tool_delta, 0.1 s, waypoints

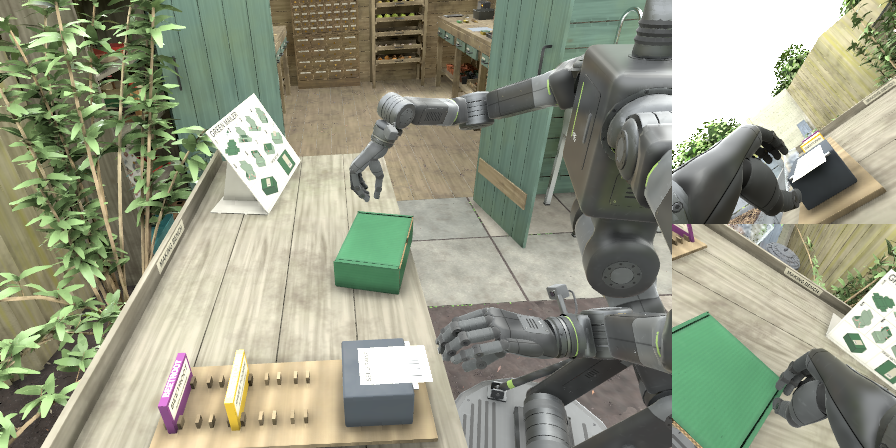R 63 526 1022, 20 97 -13, -97 21 8, 10, tips 15 34 124, 21 59 125, 4 59 125, -12 60 122, -27 62 109. L 162 539 492, -76 65 0, 65 76 0, 52, tips 15 -13 125, 21 -80 125, 4 -81 126, -13 -81 122, -27 -82 110. Base. Camera 1519, -3 51 86, 100 5 0

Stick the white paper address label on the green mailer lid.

R500500500500500500500t500499500i500500500m500500500r500500500l500500500 L506505512509500500493t500495500i500505500m500505500r500505500l500503500 B500500500
